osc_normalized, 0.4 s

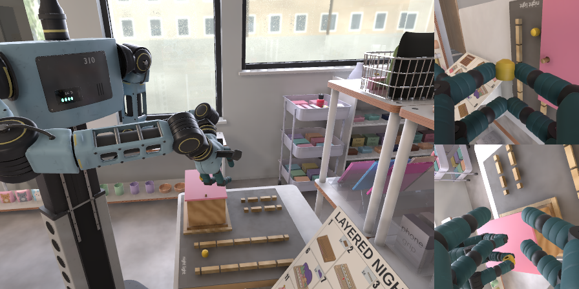R 510 131 271, -3 68 -73, 25 -70 -67, 27, tips 19 -22 131, 19 21 131, -19 22 131, -19 -22 131. L 436 164 219, 47 -62 -62, -35 52 -78, 13, tips 19 13 131, 19 -16 131, -19 -6 128, -19 7 128. Base. Camera 884 -422 637, -53 75 -39, 82 57 -2

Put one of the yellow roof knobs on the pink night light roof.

[0.000, 0.000, 0.000, 0.000, 0.000, 0.000, 0.51, 0.000, 0.000, 0.000, 0.000, 0.000, 0.000, 0.000, 0.000, 0.000, 0.000, 0.000, 0.000, 0.012, 0.036, -0.034, -0.428, 0.511, 0.402, 1.00, 0.000, 0.000, 0.000, 0.000, 0.000, 0.000, 0.000, 0.000, 0.000, 0.000, 0.000, 0.000, 0.000, 0.000, 0.000]
